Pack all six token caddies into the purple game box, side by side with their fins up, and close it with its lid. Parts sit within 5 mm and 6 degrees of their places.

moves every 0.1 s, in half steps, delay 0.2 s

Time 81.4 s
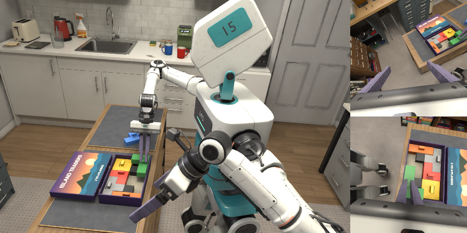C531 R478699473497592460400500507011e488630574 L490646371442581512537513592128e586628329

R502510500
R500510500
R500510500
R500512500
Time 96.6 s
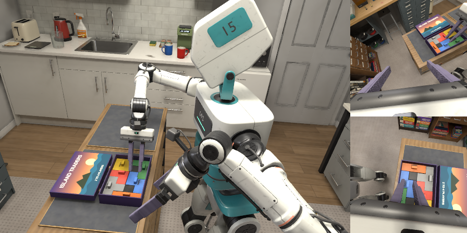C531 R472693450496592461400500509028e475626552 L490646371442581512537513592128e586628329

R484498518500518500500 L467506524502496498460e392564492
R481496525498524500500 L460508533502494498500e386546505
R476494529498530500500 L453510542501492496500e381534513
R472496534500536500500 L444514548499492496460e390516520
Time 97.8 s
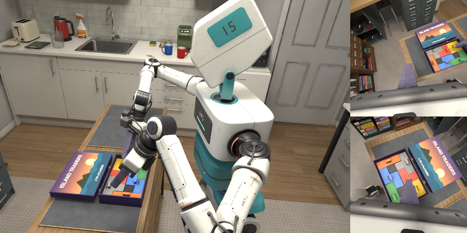C531 R458691468473591469424500565000e481624564 L462656395448585508526507596000e531641338

R473498538500538502500 L447536545503492496500
R473498538500536500500 L449538543503494496500
R471498540500536500500 L451542543502494498500
R471500540500536502500e505494505 L453546542502492498500
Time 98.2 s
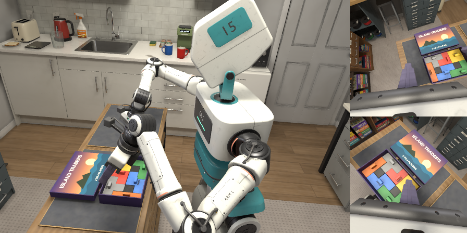C531 R451690477465591477445500584000e483624567 L450663405451587506520505598000e519643348

R473500540500536502500e505490505 L455548540504492498500
R473500540500536502500 L456552536504492498500
R475502538500536502500 L460558533502492498500
R475506540500536500500 L465562529501492496500
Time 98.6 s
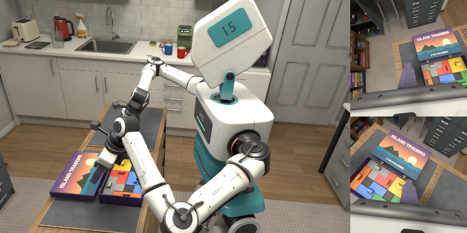C531 R445690486460591487470500595000e484623568 L440673414453588505515503599000e511647357

R476508535500534500500 L475562521504494498500
R480510531500528502500 L484558514504496498500
R487514522500520502500 L493548507502496498500
R492520515500512500500 L499536504
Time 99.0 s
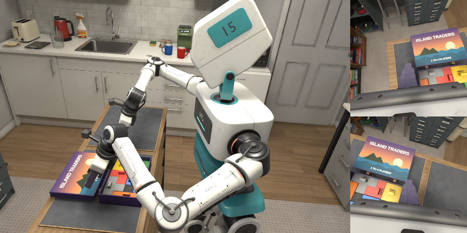C531 R440691494457590498497500600000e484624569 L432686421456590504509501600000e507652364

R495520509502506500500 L500522502
R498516502 L500512500
hold
L500502500
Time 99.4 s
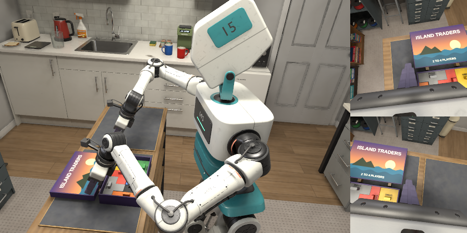C531 R437695498457590503507500600000e484626568 L431695422457590503507500600000e508656365

hold
hold
R488502500 L488502502
R474504499 L474504503
R460508499 L460508505
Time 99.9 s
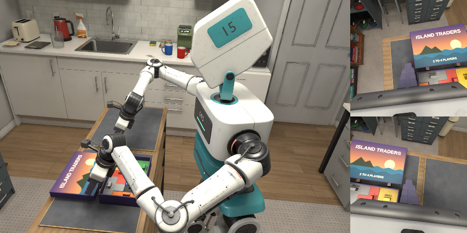C531 R437696498457590504507499600000e484626568 L431695422457590503508500600000e508656365

R448514501 L448514507
R437526500 L438526508
R435536498e485512478 L437536508
R445546497e488512481 L447546509
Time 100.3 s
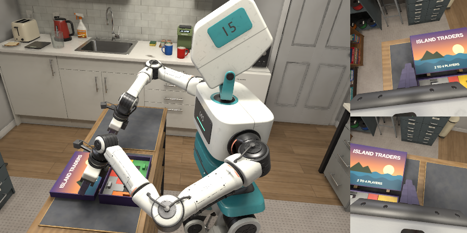C531 R429697498457590504507499600000e482627566 L423697423457590503508500600000e505655370

R461548497498500502500 L463548507
R477544497 L479544507
R488534498 L489534505
R496522499 L496524502
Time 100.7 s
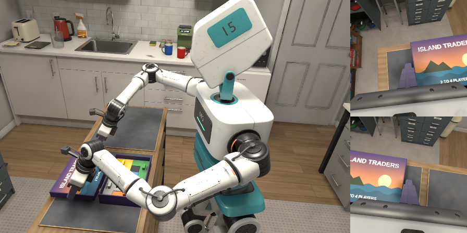C531 R417707497457590504507500600000e479631561 L412707425457590503508500600000e501656379

R500512498 L498514500
R500506498 L500506500
hold
R500500500
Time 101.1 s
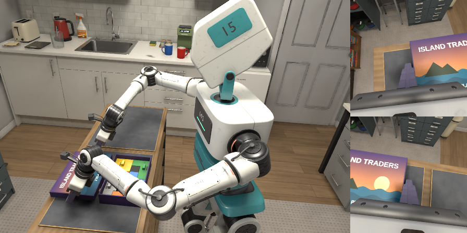C531 R416712497456590503508500600000e478633560 L410712426457590503508500600000e501658381

hold
L500500502
R501500490 L502500512
R500498482 L501498520
R500498486 L500498514
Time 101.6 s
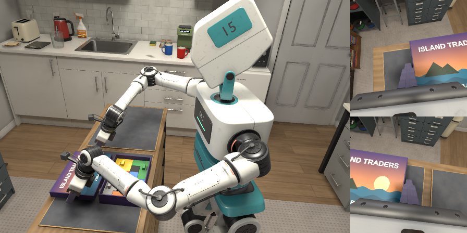C531 R416713497456590503507500600000e478634560 L410713426457590504508500600000e501659381

R500496488 L502496512
R501486490 L502486512
R501470490 L502470512
R505452489 L505452511
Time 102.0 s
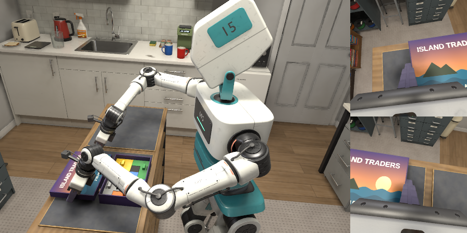C531 R416712496457590505508499600000e477634558 L410712427457590502507501600000e501658382

R515442488 L515442510
R541442487496498499500 L541442509502502500500
R567452487e512472519 L568452509502502498500
R583466485496500499500 L582464508
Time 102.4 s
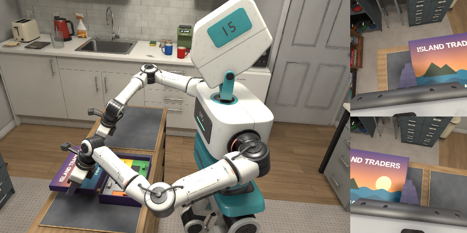C531 R418703495457590504508499600000e478630559 L413702427457590502507501600000e500655380

R589478485496500497500 L590476507502502498500
R591486484 L592486506499502496500
R593490484 L592490506
R593496484496498497500 L594496506502504498500
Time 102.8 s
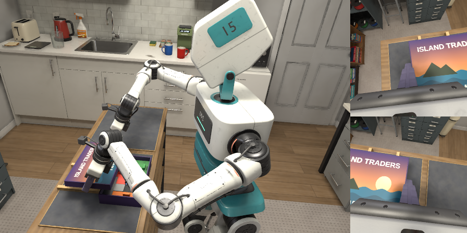C531 R433697494458591504509500600000e481626564 L428696426457590501507502600000e504654370

R591502484e500498502 L592502506501504496500
R581510486496500497500e498496496 L582508508e524520479
R565514488 L567514508
R541518489 L543520509
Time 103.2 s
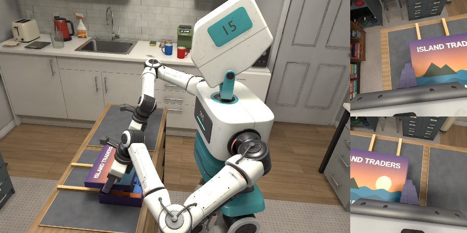C531 R455697493459591503508501600000e482626565 L449695424459591500507503600000e510656362

R521520489496498499500 L521522509502502498500
R507518491 L509518511
R501510492 L504510512
L504506512
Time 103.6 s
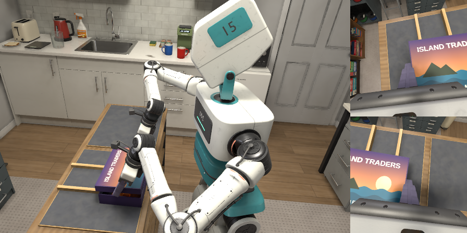C531 R463701492460592502509501600000e481627564 L457699424460591500508504600000e514660359

hold
R499498490
hold
R499498490
R499500490 L503504510
R499504490 L503506510
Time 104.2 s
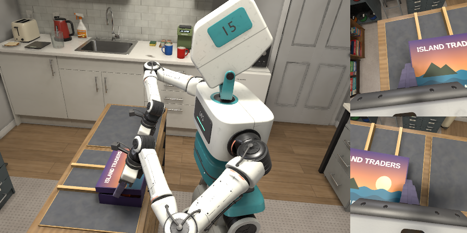C531 R463702492460592503509501600000e481628564 L457700424460592500507504600000e514661359

R498506488 L503508510
R498506488 L503508510
R500502488 L505506507
R502500486 L505502507
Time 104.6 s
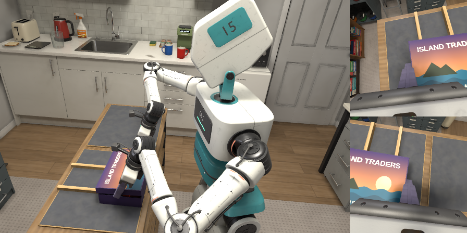C531 R463703492460592502509501600000e481629564 L457701424460592500508504600000e515661359

R502498486 L505500505
R502498486 L505500505
R502498486498498502500 L505502507504500501500
R500500488499498504500 L505506509
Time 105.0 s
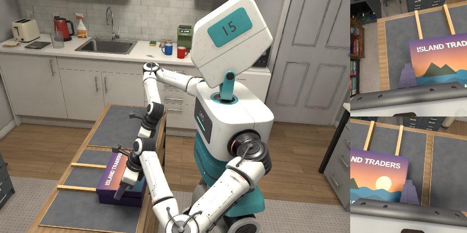C531 R463704491460592503509501600000e480629563 L458702423460592500508504600000e516662358

R501500490499498504500 L503508510504502503500
R499500490499498504500 L503510510506502503500
R499500490499498504500 L501508510506502503500
R499500490499500504500 L501508510504502503500
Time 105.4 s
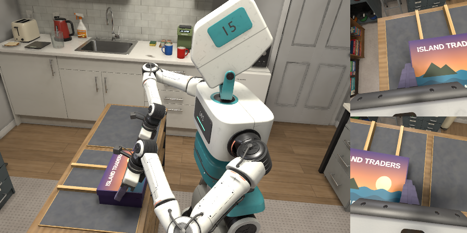C531 R464705491459591503508500600000e479630561 L458703423458591500507503600000e517663357

R501504490 L501508510
R501506490498498500500 L501508510
R499508490 L501508510
R499508490 L501508510
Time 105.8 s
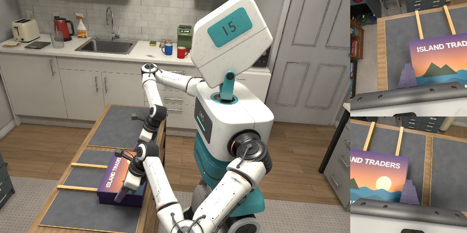C531 R464705491457590505509499600000e478630560 L458705422456590502507501600000e519664356

R499506490 L501508510
R499506490 L501508510
R499508490 L502508512
R499508490 L502508512
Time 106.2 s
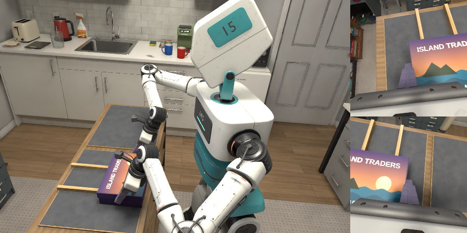C531 R464707491457590505508498600000e478631560 L458707422457590502507501600000e520665356

R499506490 L502510512
R499506490 L502508512
L504504512
R501500490
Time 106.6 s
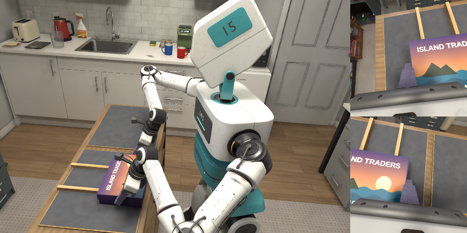C531 R464709491457590505508498600000e478632559 L458709422457590502507501600000e520666356

hold
hold
hold
R502498500 L500498502
R502494512e513490521 L501494490
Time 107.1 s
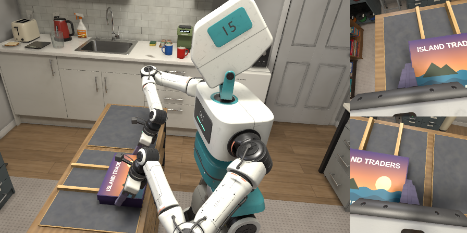C531 R464710491457590505508498600000e478633559 L458710422456590502507501600000e520666356

R501476522 L499476478
R503460526 L499460474
R502454518 L497454480
R501458510 L499458490
